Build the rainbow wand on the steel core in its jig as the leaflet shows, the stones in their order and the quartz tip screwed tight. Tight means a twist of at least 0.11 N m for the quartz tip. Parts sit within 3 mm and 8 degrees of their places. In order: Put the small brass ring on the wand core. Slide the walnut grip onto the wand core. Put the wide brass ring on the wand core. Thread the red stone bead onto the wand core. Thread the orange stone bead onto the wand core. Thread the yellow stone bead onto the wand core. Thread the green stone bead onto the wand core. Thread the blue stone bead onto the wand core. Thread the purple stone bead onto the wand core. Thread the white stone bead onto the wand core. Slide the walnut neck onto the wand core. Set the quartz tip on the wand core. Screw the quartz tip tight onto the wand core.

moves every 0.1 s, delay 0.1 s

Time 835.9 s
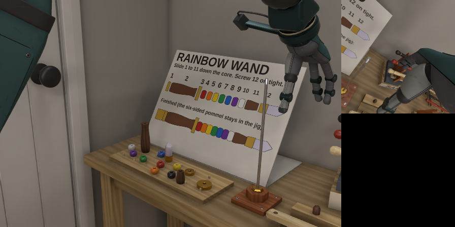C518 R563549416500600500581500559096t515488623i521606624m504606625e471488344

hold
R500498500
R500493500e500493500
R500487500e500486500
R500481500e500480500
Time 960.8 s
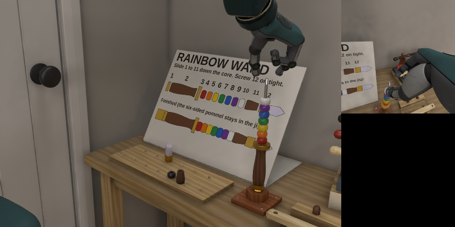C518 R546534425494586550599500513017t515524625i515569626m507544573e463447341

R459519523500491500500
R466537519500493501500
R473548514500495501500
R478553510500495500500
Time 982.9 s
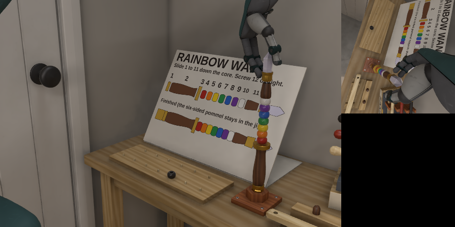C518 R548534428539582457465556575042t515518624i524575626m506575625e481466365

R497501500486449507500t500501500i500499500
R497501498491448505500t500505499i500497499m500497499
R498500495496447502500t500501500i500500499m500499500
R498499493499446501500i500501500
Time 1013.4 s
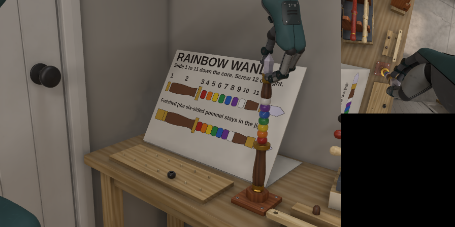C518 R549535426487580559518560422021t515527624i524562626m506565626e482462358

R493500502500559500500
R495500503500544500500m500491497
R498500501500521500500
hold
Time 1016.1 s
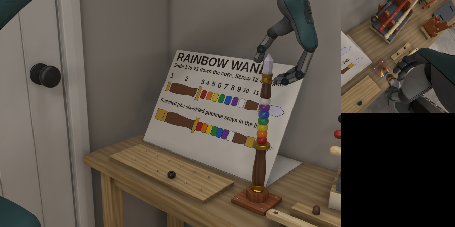C518 R549535427447580529570560461040t515519625i524574625m506575626e488469362

R500500507500444500500
R499500507500443500500
R497500506500443500500
R496500505500443500500
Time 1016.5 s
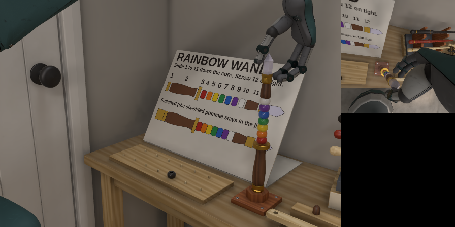C518 R550535428443580481576560524040t515519625i524574625m506575626e492478368

R495500504500443500500
R494500504500444500500
R493500503500443500500
R493500501500443500500
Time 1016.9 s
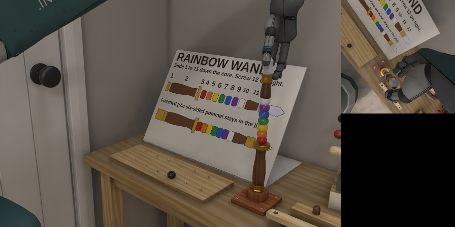C518 R549535429475580445534560572040t515519625i524574625m506575626e492483372

R493500499500443500500
R494499498500444500500
R494499497500444500500
R495500496500443500500
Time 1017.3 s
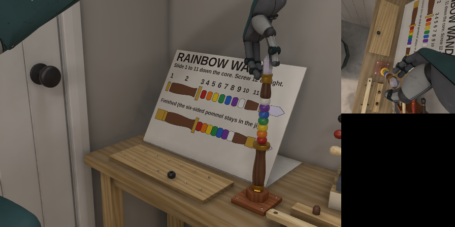C518 R548535429523580444470560574040t515519625i524574625m506575626e488478372

R496500495500443500500
R497500494500443500500
R497499493500443500500
R498499495499457500500
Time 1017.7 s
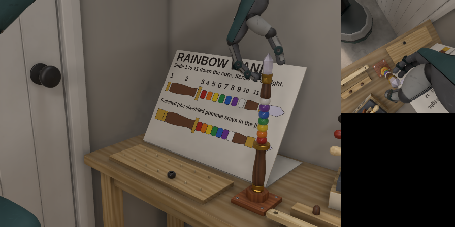C518 R548535428557580479426560529040t515519625i524574625m506575626e482469368

R499500498499480501500
R501501500
R501501500500500500500
hold
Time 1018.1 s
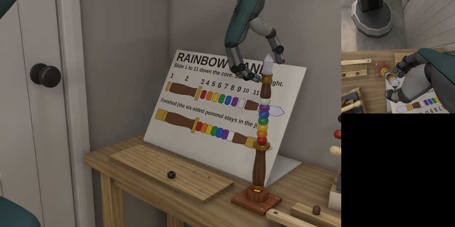C518 R547535428560580501420560498040t515519625i524574625m506575626e480466365

hold
Rt500502500i500499500m500498500
Rt500505500i500495500m500494500
Rt500505500
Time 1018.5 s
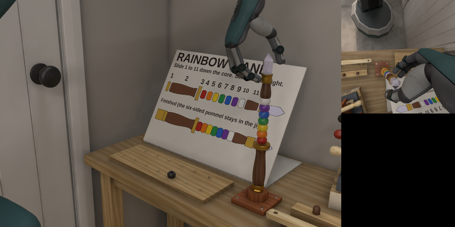C518 R547535428560580501420560498039t515520625i524573625m506574626e480465365

Rt500505500i500495500m500494500
Rt500505500i500495500m500494500
Rt500505500i500495500m500494500
Rt500505500i499495500m500494500
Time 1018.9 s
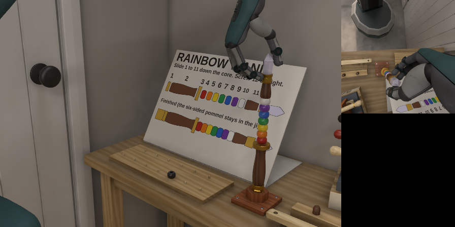C518 R547535428560580501420560498027t515525625i524568625m506567626e480465365

Rt500500499i499495500m500499499
Rt500508498i499497499m500495498
Rt502519494i499493497m500490495
R500499500t503528491i498489496m500487495
R500499502500514500500t502522493i499491497m500488495
R501499505500535500500t502524492i498490497m499486494
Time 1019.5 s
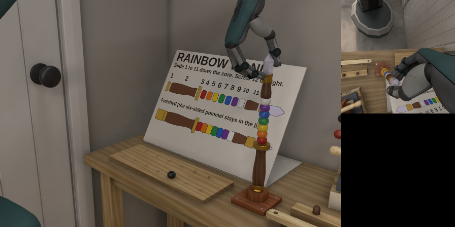C518 R547535427560580501420560498021t515528624i524564625m506566626e480466365

R503500507500550499500t502526491i498488496m499484493
R504500506501555499500t502528490i498487496m499482493
R504500505501556499500
R506500504500556499500t503528489
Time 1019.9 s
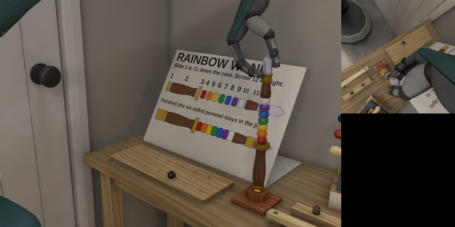C518 R547535428549580466434560545021t515529624i524563625m506566626e484472370

R507500503500556500500m499482492
R507500501500556500500
R507500499500556500500
R507500498500556500500
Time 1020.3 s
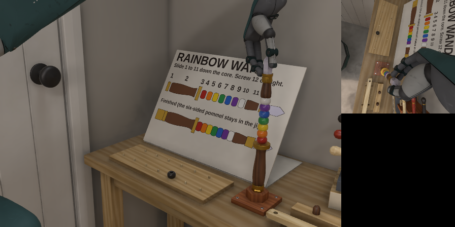C518 R548535429510580441487560579020t514529624i524563625m506566626e489481373

R507500497500556500500
R506500495500555500500
R505500494499555501500
R504501493499556501500t507527490i497490496m499481492
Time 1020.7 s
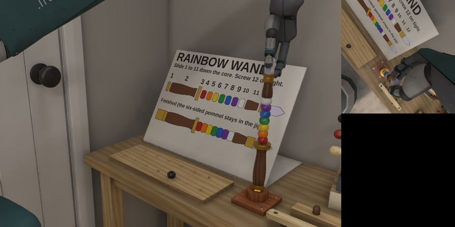C518 R549535429465581452548559565019t512530624i524562625m506567626e493482371

R502501493499556501500
R500500492499556501500
R499500492499556502500
R498501493499556502500t509527490
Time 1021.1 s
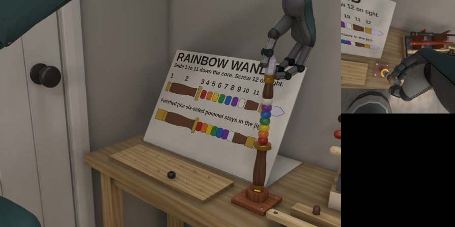C518 R550535428441581499581559503019t511530624i524562624m506567626e490473364

R497501493499555502500
R496501494499556502500
R494501495499556502500
R493500496499556502500t510528490
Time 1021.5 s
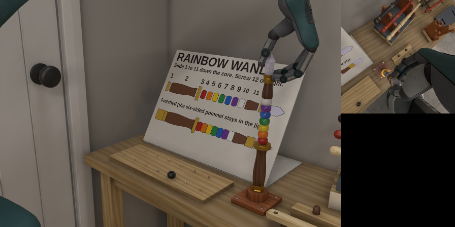C518 R550535427458580543558560445020t511529624i523561624m506567626e485465359

R492500497499556502500
R493500499499556501500
R494500501499542501500t511528489m499480492
R496500501499521501500t515529489m499481493
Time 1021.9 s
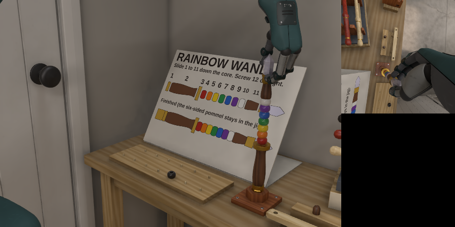C518 R549535426494580560509561421020t508529624i523561624m507567626e481461358

Rt519529489
Rm498479491
Rt517528490i498492497m497481492
Rt509514497i499496499m498490497
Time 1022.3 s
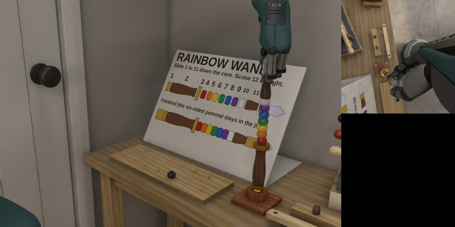C518 R548535426504580560494560420020t507529623i524561624m509567626e480461358

Rt499500500i499500500m499500500
Rt500498500i500502500m500502500
Rt500496500i500505500m501505500
Rt504488500i500514501m500512500
Rt508486501i501518501m499511500
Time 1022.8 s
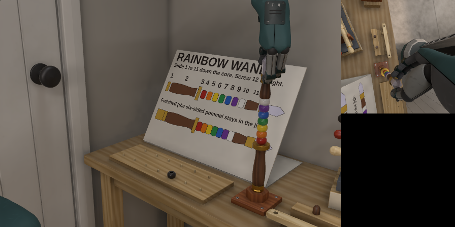C518 R548535426504580560494560420024t505527623i524562624m508569626e480461358

Rt508490501i500513501m498506500
Rt505497500i500505500m499501499
Rt503501500
Ri500499500m500499500
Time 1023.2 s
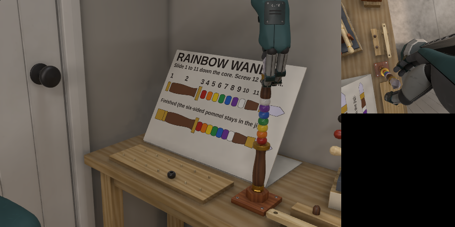C518 R548535426505580560493560420049t514515624i524578625m507579625e480461358

R500493500
R500481500
R500471500
R499466499
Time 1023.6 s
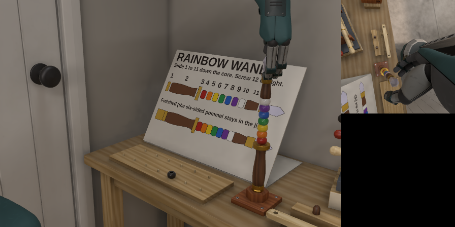C518 R548530426505580560493560420047t515516624i524578625m507578626e480461358

R493468492
R482474482
R475481475
R474487474
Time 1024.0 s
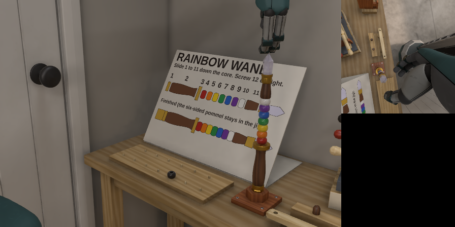C518 R542517420505580560494560420047t515516624i524578625m507578626e473454351

R480493480500500500500
R488497488
R494499495
hold
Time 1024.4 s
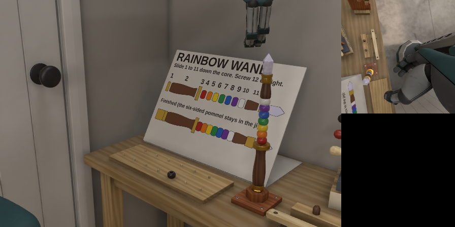C518 R536515414505580560494561421047t515516624i524578625m507578626e467449346

R500500500
hold
hold
hold
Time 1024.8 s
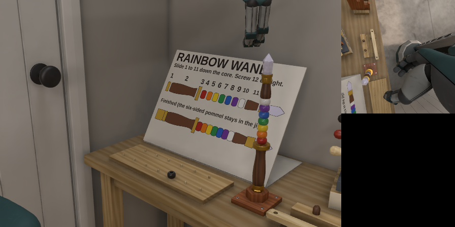C518 R536515414505580560494560420047t515516624i524578625m507578626e466449345

hold
hold
hold
